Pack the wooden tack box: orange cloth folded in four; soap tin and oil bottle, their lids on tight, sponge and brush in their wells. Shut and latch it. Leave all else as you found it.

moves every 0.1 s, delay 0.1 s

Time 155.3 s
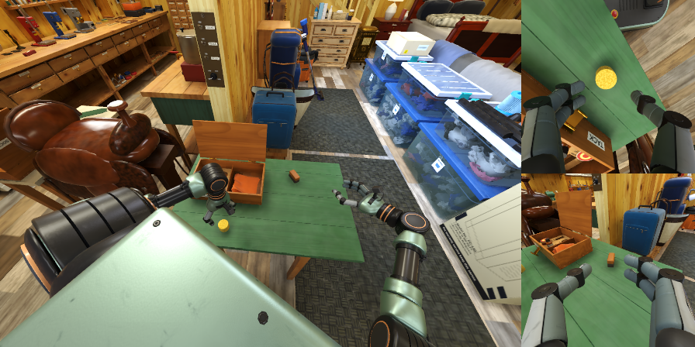C550 R581640348443526578581501558046t500468645i512530646m488531647e572622235 L461663329493599493429490430065t500542645i512460646m488460647e400605289

hold
L502502501
L502510500
L502519499
L501527498500500501500
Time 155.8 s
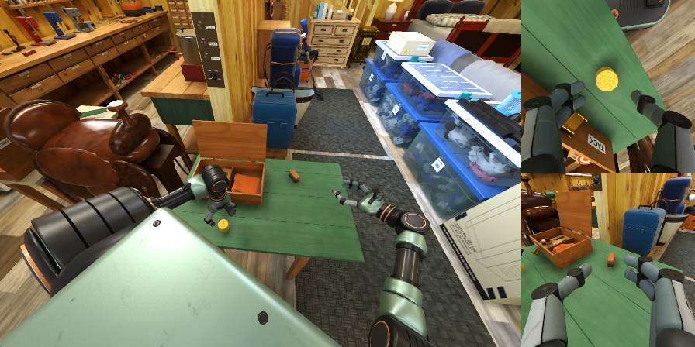C550 R581640348443526578581501558046t500468645i512530646m488531647e572622235 L461666328493599493429490430065t500542645i512460646m488460647e402608287

L501530498
L502526498
L501520499
L501511500
hold
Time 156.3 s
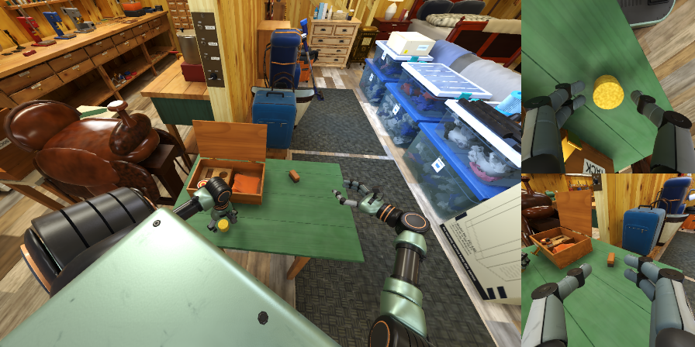C550 R581640348443526578581501558046t500468645i512530646m488531647e572622235 L461680328492599493429489430065t500542645i512460646m488460647e409617277

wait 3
Lt500496500i500504500m500504500
Lt500488500i500512500m500512500
Lt500488500m500512500
Lt500488500i500512500m500512500
Lt500488500i500512500m500512500
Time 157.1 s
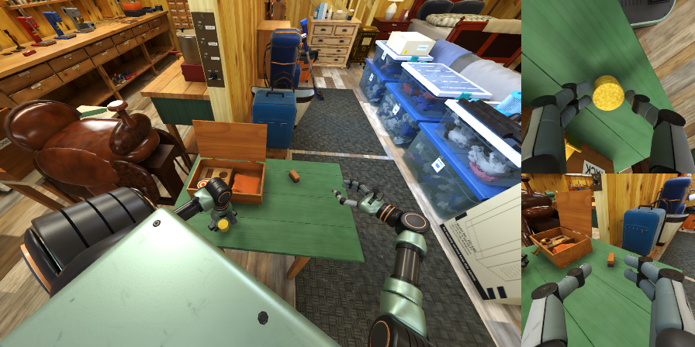C550 R581640348443526578581501558046t500468645i512530646m488531647e572622235 L461680328492599493429489430048t500533645i512468646m488468647e410617277

Lt500495500i500504500m500504500
Lt500498499i500500499m500502499
Lt500494498i500502499m500504498
Lt500493497i500504499m500506498
Li500504499
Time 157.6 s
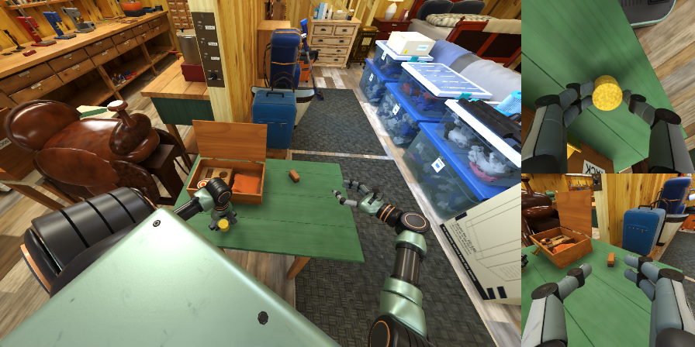C550 R581640348443526578581501558046t500468645i512530646m488531647e572622235 L461680328492599493429489430037t500527645i512473646m488472647e410617277

Lt500492498i500506499m500508498
Lm500509498
Li500506499
L502499500
L502491501
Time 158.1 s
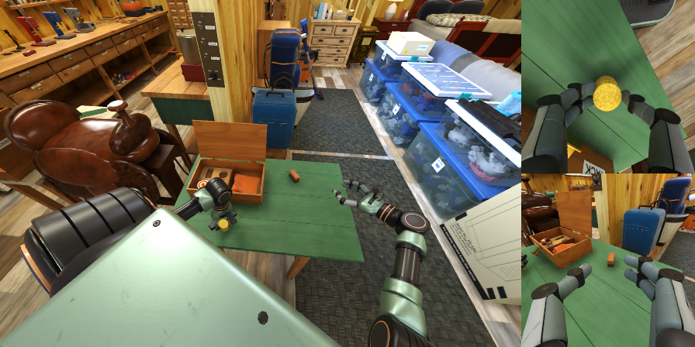C550 R581640348443526578581501558046t500468645i512530646m488531647e572622235 L461680328492599493429489430033t500525645i512475646m488474646e410617277

L502480501
L502468502500499500500t500492499i500505499
L503460506501496500500
L502461520505484502500
L501466533509471503500t500492498i500506499m500508499
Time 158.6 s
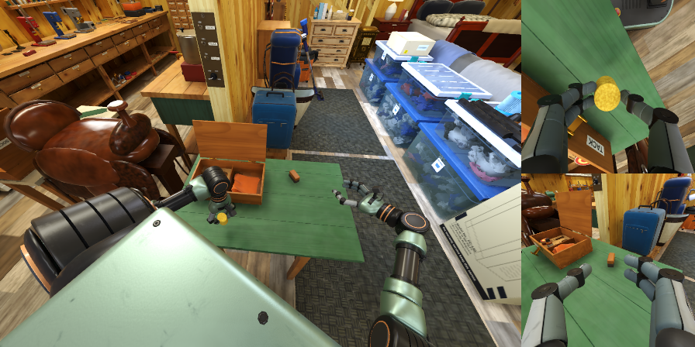C550 R581640348443526578581501558046t500468645i512530646m488531647e572622235 L461665330492600494433491426031t500524645i512476646m488475646e403610285

L500472537511463503500
L498479535511459503500
L495485532510458502500
L494489528509458501500
L493493526509458500500t500492498i500506499m500508498
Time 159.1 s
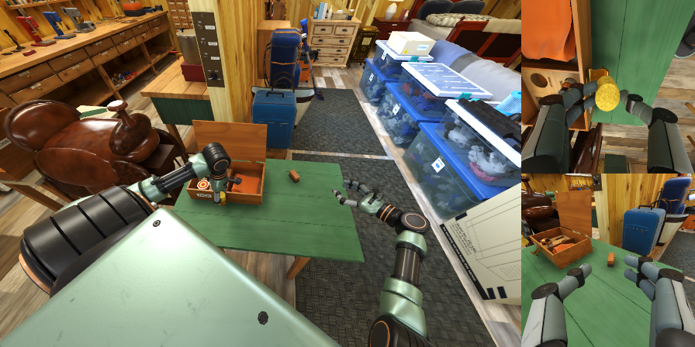C550 R581640348443526578581501558046t500468645i512530646m488531647e572622235 L459652349487599506499506400029t500523645i512478646m488477647e403603299

L492496527508457499500
L492500527507457497500
L493503527506457496500
L494504528505457496500
L495505528505458495500
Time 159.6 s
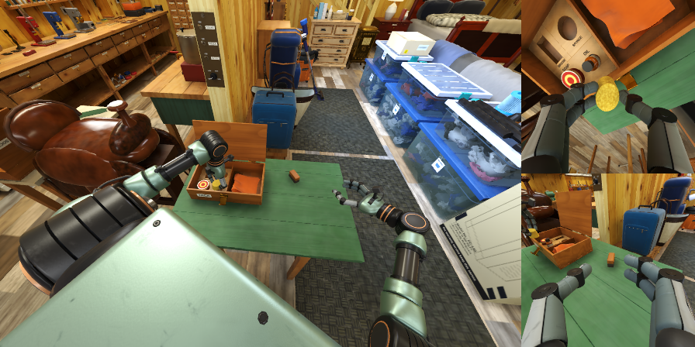C550 R581640348443526578581501558046t500468645i512530646m488531647e572622235 L454651363486599506572515433027t500522645i512479646m488477647e405601305

L496506531504458494500
L497506533504458493500
L499506534503458492500
L500506534502459490500t500492498m500508498
L502504534502461490500
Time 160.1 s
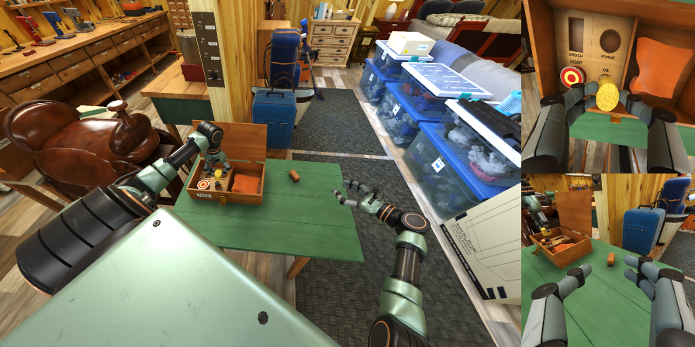C550 R581640348443526578581501558046t500468645i512530646m488531647e572622235 L452655381496600503600504507027t500522645i512479646m488478647e412603311

L503503532501465491500
L503502525501473492500
L503501517501481494500
L502500509501490497500
hold
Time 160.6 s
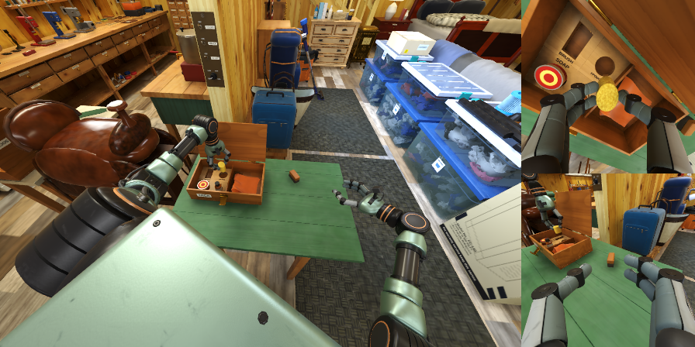C550 R581640347443526578581501558046t500468645i512530646m488531647e572622235 L453656394508600505583490554026t500521645i512479646m488478647e419602317

hold
hold
hold
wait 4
L500499499
hold
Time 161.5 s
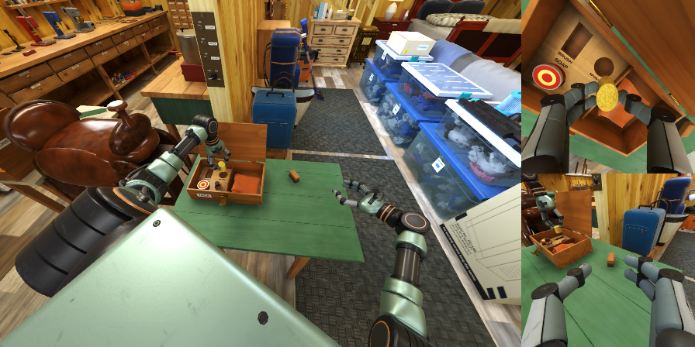C550 R581640348443526578581501558046t500468645i512530646m488531647e572622235 L453656395508599506582490556025t500521645i512479646m488478647e420602318

hold
hold
L497504508
L494511515
L496523512
L499532504
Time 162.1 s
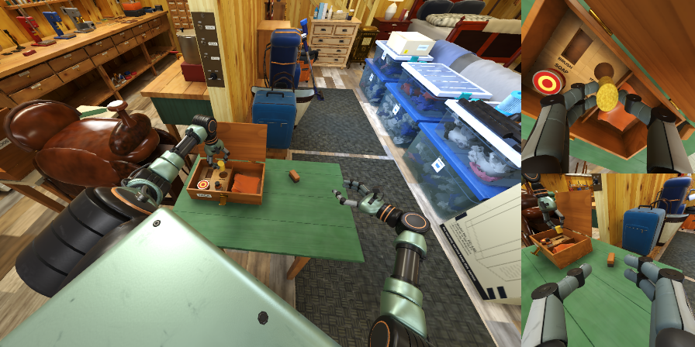C550 R581640348443526578581501558046t500468645i512530646m488531647e572622235 L451658398509599506582490556025t500521645i512479646m488478647e422602319

L500533500
L501526500
L501518499
L501511499
L501506499
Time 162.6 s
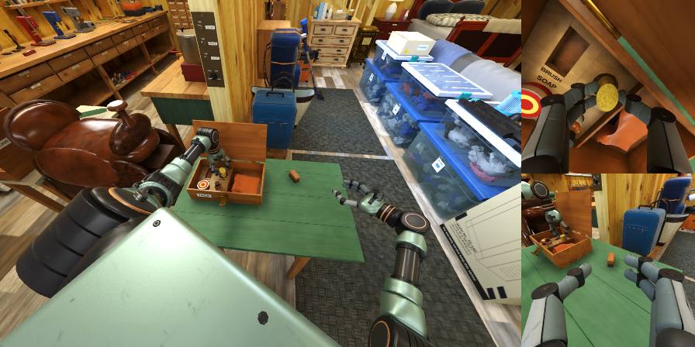C550 R581640348443526578581501558046t500468645i512530646m488531647e572622235 L450673399509599506582490556025t500521645i512479646m488478647e428606319

hold
hold
hold
L500505500
L500510500
L501508499
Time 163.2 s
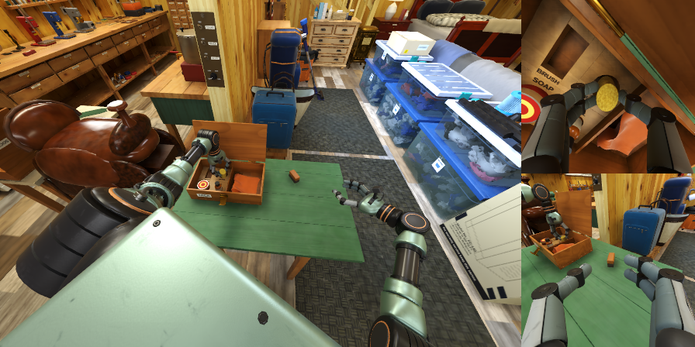C550 R581640348443526578581501558046t500468645i512530646m488531647e572622235 L450676399508599506582490556025t500521645i512479646m488478647e429607319

L502502499
hold
hold
Lt500495499m500506499
Lt500498500i500501500m500502500
Lt500501500i500499500m500499500
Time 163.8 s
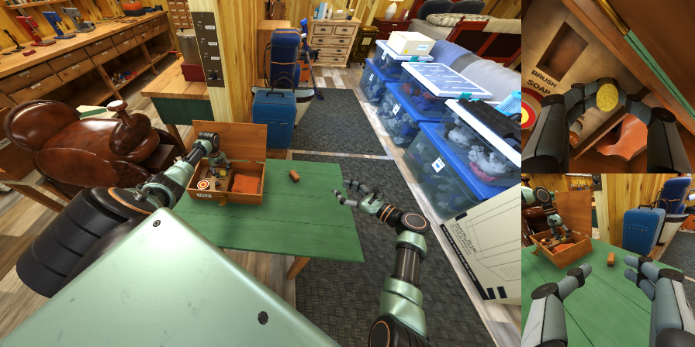C550 R581640348443526578581501558046t500468645i512530646m488531647e572622235 L450678399508599506582490556025t500521645i512479646m488478647e430607319

Lt500502500i500497500m500498500
Lt500503500i500496500m500496500
Lt500504500i500495500m500495500
Lt500508499i500493500m500490500
Lt500507500i500494500m500490500
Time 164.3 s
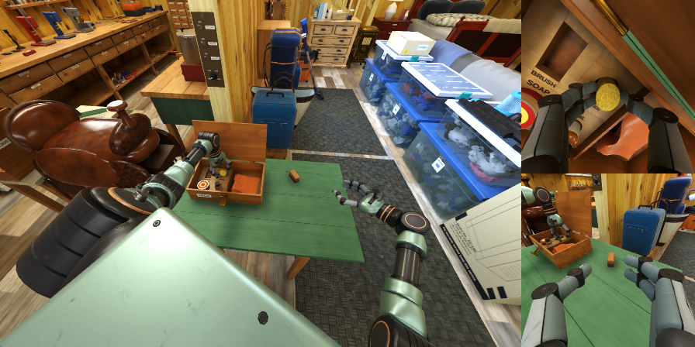C550 R581640348443526578581501558046t500468645i512530646m488531647e572622235 L450678399508599506582490556033t500525646i512476646m488476647e430607319

Lm500491500
Lm500493500
hold
hold
hold
L501490500t500502500i500497501m500495501
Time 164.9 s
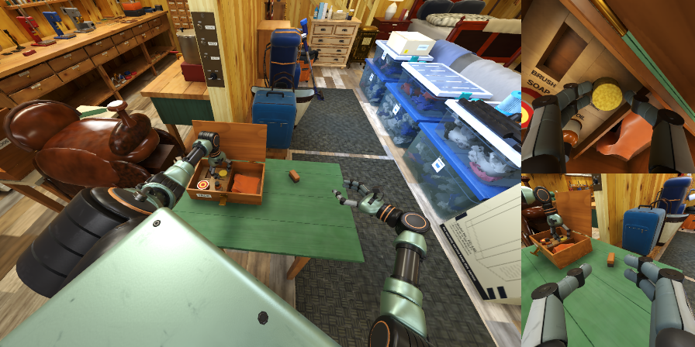C550 R581640348443526578581501558046t500468645i512530646m488531647e572622235 L450677399508599506582490556047t500532646i512470646m488466646e430607319

L501479500i500497500
L500466500m500501500
L500457500500502501500m500504500
L496456498499511504500
L492460496499522507500
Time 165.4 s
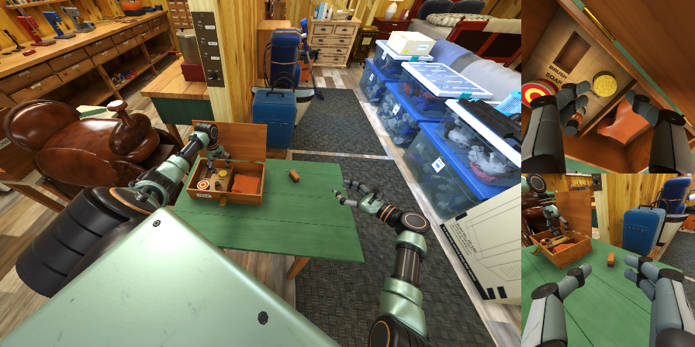C550 R581640348443526578581501559046t500468645i512530646m488531647e572622235 L450664399508600506583490555051t500534646i512467647m488464647e425604319

L487470495499533510500
L484481494498540511500m500501500
L485489494497542510500
L485492495496543509500
L486496496495544508500
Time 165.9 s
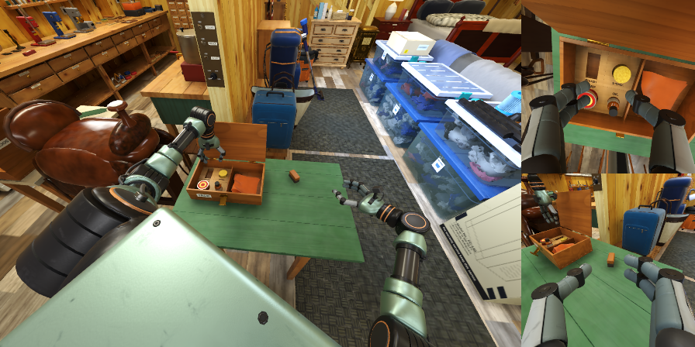C550 R581640348443526578581501559046t500468645i512530646m488531647e572622235 L442650397493600503600507497050t500534646i512467646m488467647e420599320

L488499498494544507500
L490501499494543505500
L491503500493544504500
L492505500493544503500
L495507500493544502500
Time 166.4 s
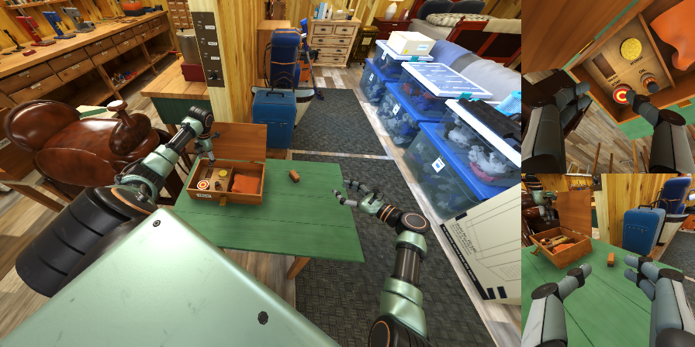C550 R581640348443526578581501558046t500468645i512530646m488531647e572622235 L436649395485599503569513429050t500534646i512467646m488467647e418599320

L497509501493544503500
L499510501493543503500
L502509501493545503500
L504507501493544504500
L507505501493541505500
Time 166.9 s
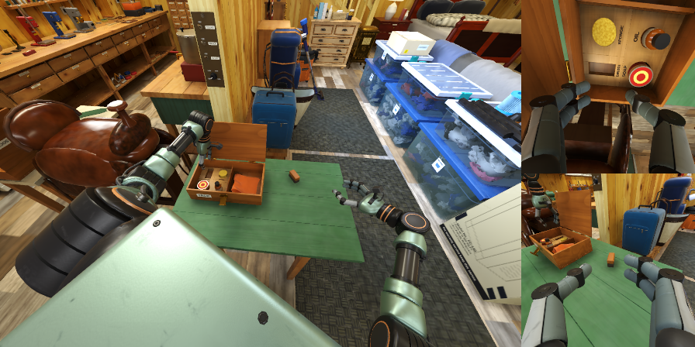C550 R581640347443526578581501558046t500468645i512530646m488531647e572622235 L433654396482598504485501401050t500534646i512467646m488467647e419600319

L510502501493538506500
L510500501494530506500
L508499500496521504500
L504500499498510502500
L501500500499503501500
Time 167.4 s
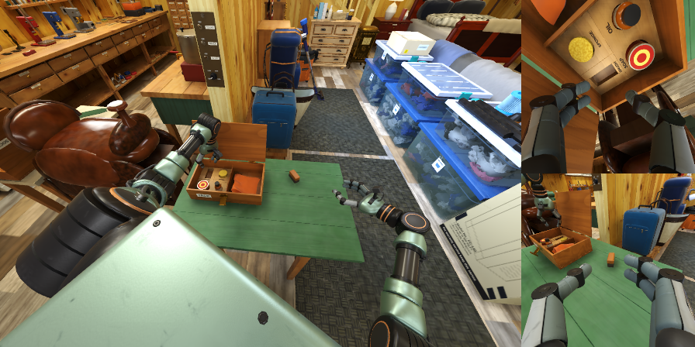C550 R581640347443526578581501558046t500468645i512530646m488531647e572622235 L437655397476597506431487428050t500534646i512467646m488467647e424604319

hold
hold
hold
B503492496
B507479489
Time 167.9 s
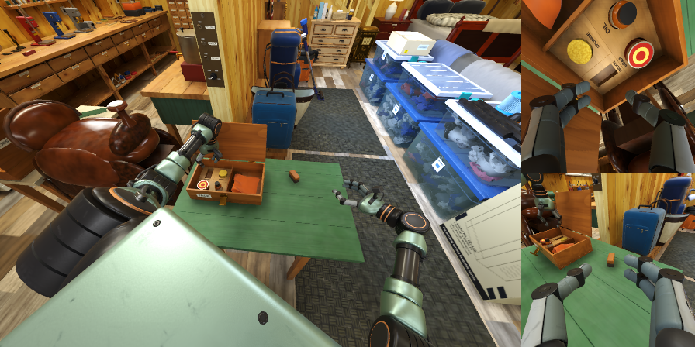C550 R581640347443526578581501558046t500468645i512530646m488531647e572622235 L437656397475597505430486431050t500534646i512467646m488467647e425604319

B512464483
B516453478
B520447477
B519448476
B516453476
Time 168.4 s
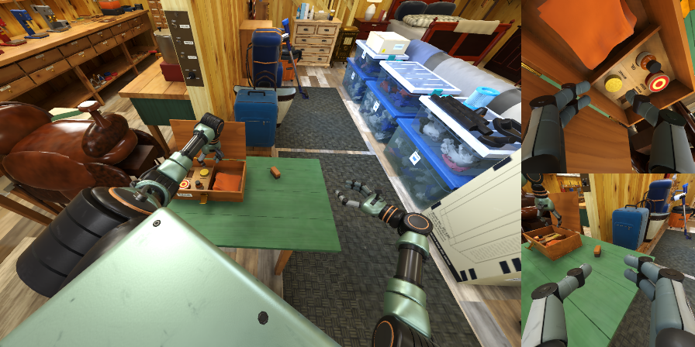C550 R585639347444526578581500558046t500468645i512530646m488531647e582622234 L441656397476597506429486430050t500534646i512467646m488467647e436605320

B512463480
B507475485
B502489492
B505494495
B514489491
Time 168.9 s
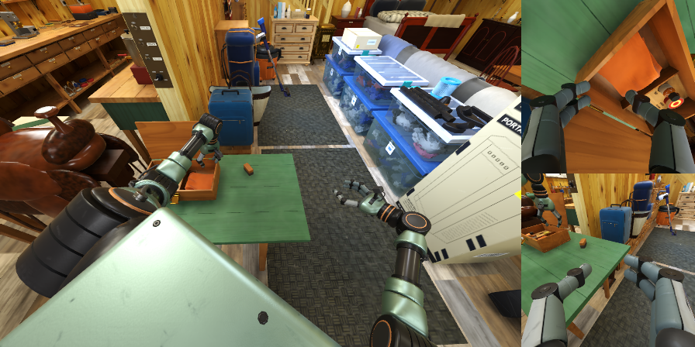C550 R582640348443526578581501559046t500468645i512530646m488531647e574622236 L438655397475597506430486430050t500534646i512467646m488467647e427605320

B526478483
B535469477
B542463473
B542462473
B537466476
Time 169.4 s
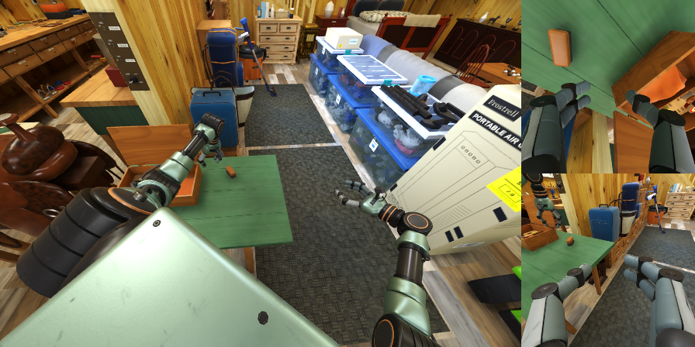C550 R584640348444526578581501558046t500468645i512530646m488531647e577621236 L441655397475597506429486430050t500534646i512467646m488467647e430605320

B531471477
B522480484
B509493494
hold
hold
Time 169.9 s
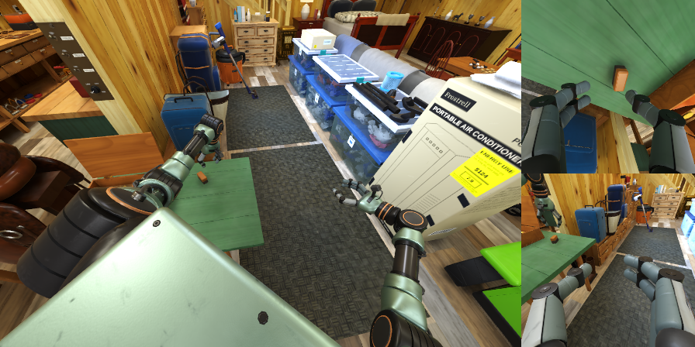C550 R581641351443526578581501559046t500468645i512530646m488531647e573621241 L437656400474597505430485431050t500534646i512467646m488467647e428605325

hold
hold
hold
hold
hold
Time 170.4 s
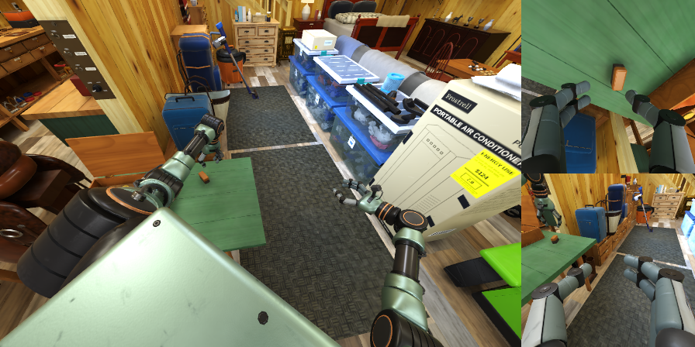C549 R582640352443526578581501558046t500468645i512530646m488531647e575621242 L439656401475597505429486431050t500534646i512467646m488467647e431606326

L499502503
hold
L501502502
L498505501499500501500
L491509500499499502500
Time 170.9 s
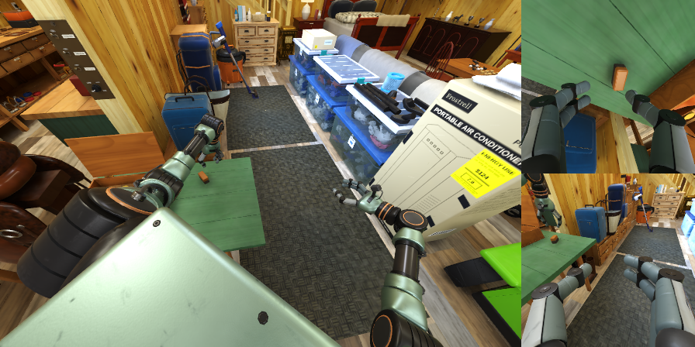C550 R582640352443526578581501558046t500468645i512530646m488531647e575621242 L439656401475597505429486431050t500534646i512467646m488467647e431606326

L483514499498498502500
L478517498498498502500
L481515499498499502500
L486511500498499502500
L493507502
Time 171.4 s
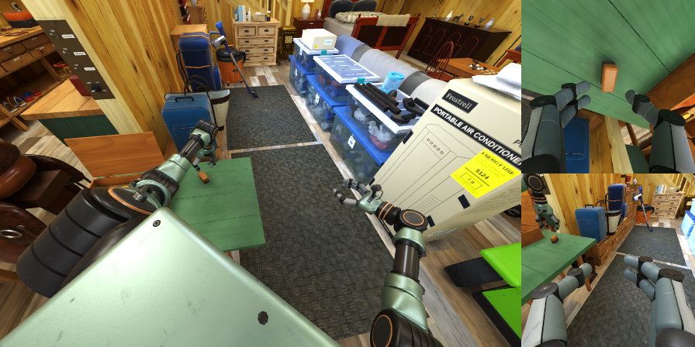C550 R582640352443526578581501558046t500468645i512530646m488531647e575621242 L430662399472596501431481430050t500534646i512467646m488467647e428605324

hold
hold
hold
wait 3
L501503504
hold
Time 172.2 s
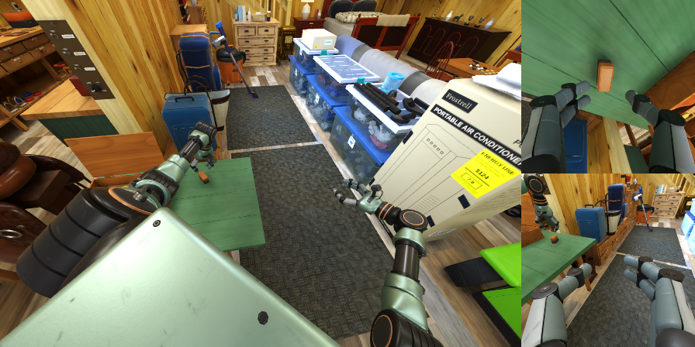C550 R582640352443526578581501558046t500468645i512530646m488531647e575621242 L428664398471596500432479430050t500534646i512467646m488467647e428605324

L501503504
hold
hold
hold
L498510503501501500500
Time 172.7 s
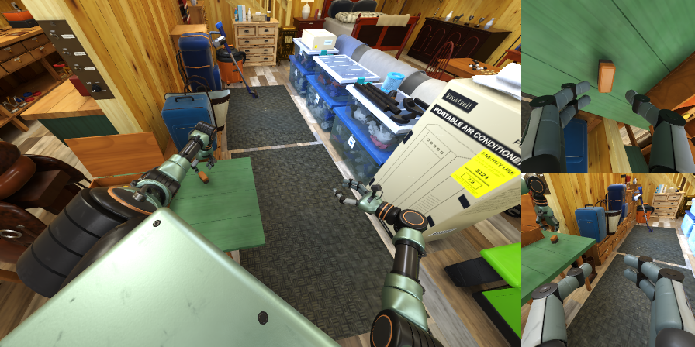C550 R582640352443526578581501558046t500468645i512530646m488531647e575621242 L428664399471596500432479430050t500534646i512467646m488467647e429605325

L495520504
L493528504500502500500
L493531504
L495529503
L497521504501500501500
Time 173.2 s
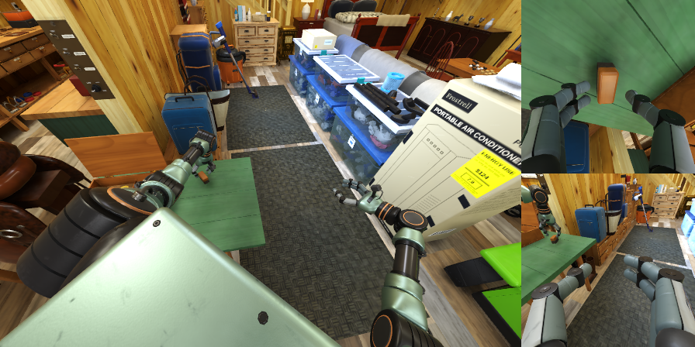C550 R582640352443526578581501558046t500468645i512530646m488531647e575621242 L425676399471596501430480432050t500534646i512467646m488467647e431607324

L499511504
L500505502
hold
L500502503500500500500
hold
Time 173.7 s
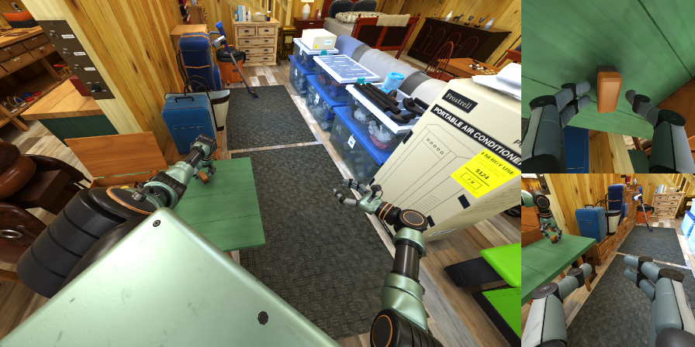C550 R582640352443526578581501558046t500468645i512530646m488531647e575621242 L424680399471596502430480432050t500534646i512467646m488467647e433608324

hold
Lt500495500i500504500m500505500
Lt500488500i500512500m500512500
Lt500488500m500512500
Lt500487500i500512500m500513500
Lt500494500i500507500m500506500
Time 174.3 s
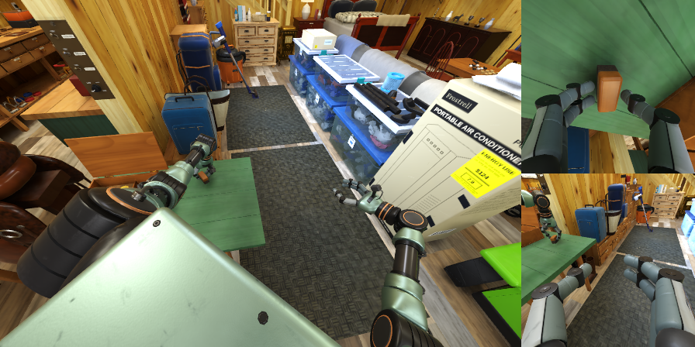C550 R582640352443526578581501558046t500468645i512530646m488531647e575621242 L424680399471596502430480432032t500525646i512475647m488476647e433608325

Lt500497499i500502500m500503499
Lt500490496i500506498m500507497
Lt500484493i500510496m500511495
Lt500483493i500512495m500513495
Lt500483493i500513495m500514495
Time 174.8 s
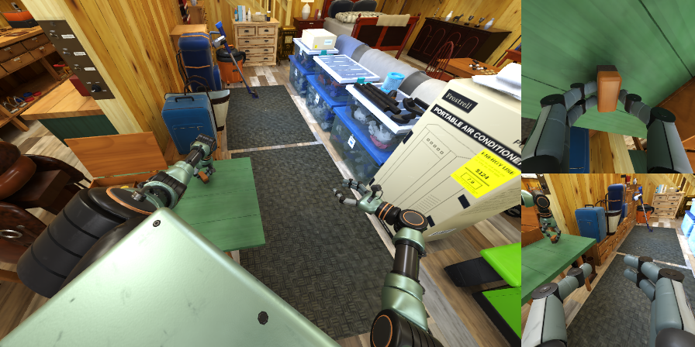C550 R582640352443526578581501558046t500468645i512530646m488531647e575621242 L424680399471596502430480432026t500521646i512478647m488478647e433608325

Lt500484494i500514496
hold
hold
L502491503
L504479503
L509466503500501499500
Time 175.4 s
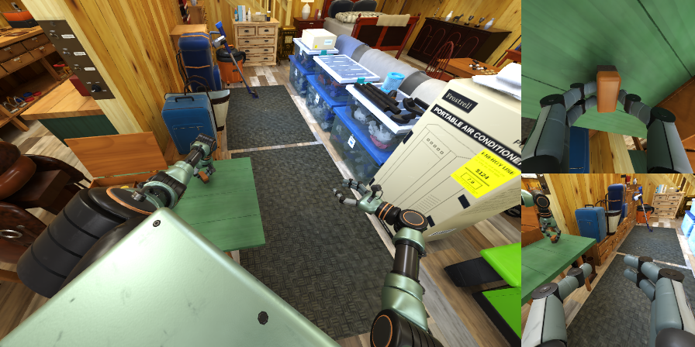C550 R582640352443526578581501558046t500468645i512530646m488531647e575621242 L424678399471596502430480432025t500520645i512478647m488478647e432607324

L516458502501503497500
L532462503502509493500
L547470504503515489500
L553476504503517488500
L549479504503515488500
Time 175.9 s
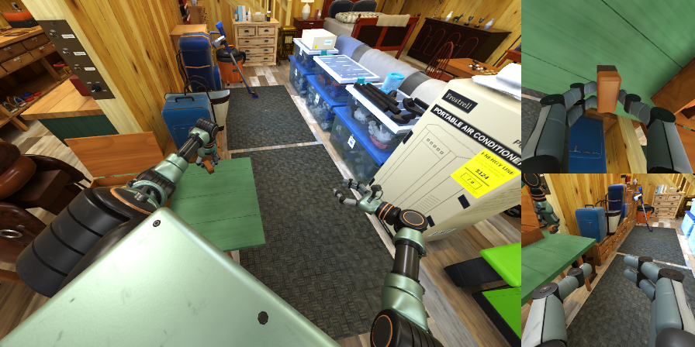C550 R582640352443526578581501558046t500468645i512530646m488531647e575621242 L438658400481598508419490442025t500520645i512478647m488478647e426605323

L538485504503511491500
L526490504502508494500
L514496503501504496500
hold
L501501503500500500500
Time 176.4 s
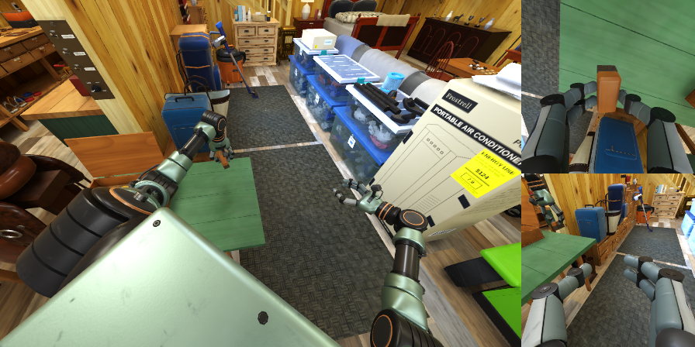C550 R582640352443526578581501558046t500468645i512530646m488531647e575621242 L456650400498599515409504459025t500520645i512478647m488478647e427605324

hold
hold
L501502503 B500501501
B495507508
B487518522
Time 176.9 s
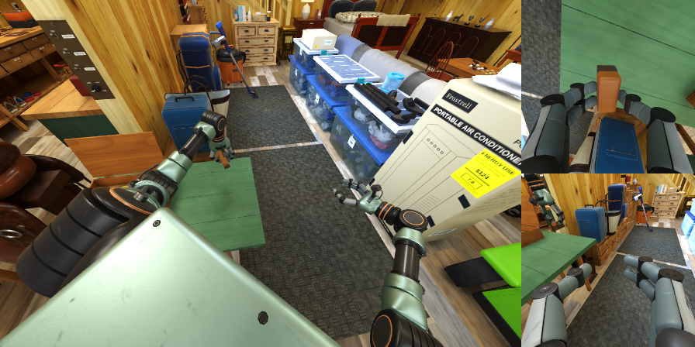C550 R582640352443526578581501558046t500468645i512530646m488531647e575621242 L456650400498599514409504459025t500520645i512478647m488478647e427605324

B478531537
B471539547
B467545554
B468544554
B472538547
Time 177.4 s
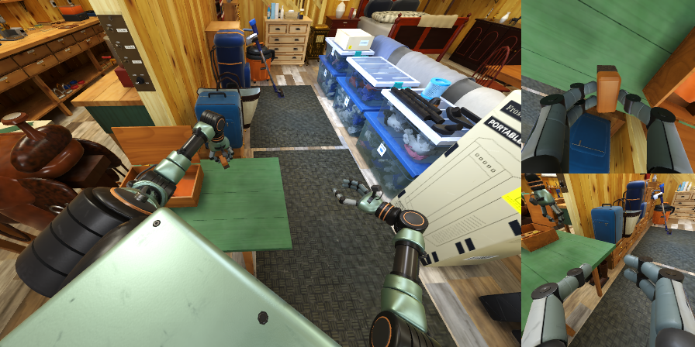C550 R582640349443527578581501559046t500468645i512530646m488531647e575621236 L455651398498599514409504458025t500520645i512478647m488478647e426604318

L509491491 B477529538
R509501494 B486517525
L506501500 B496506512
B497510512
B493523523
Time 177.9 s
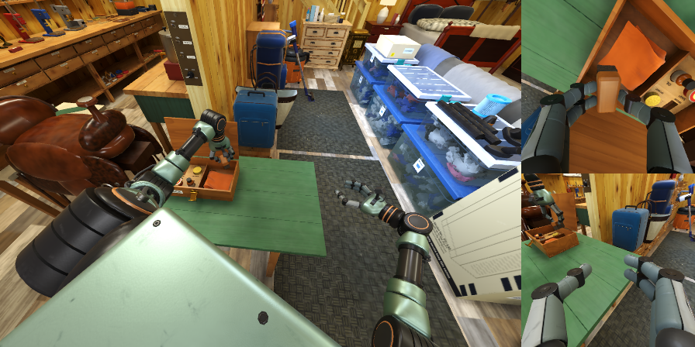C550 R585639348444526579581500558046t500468645i512530646m488531647e579622237 L458649397499599515409505459025t500520645i512478647m488478647e428605320

B486539538
Lt500485495i500515495 B482548549
B479553555
B480551553
B483543544
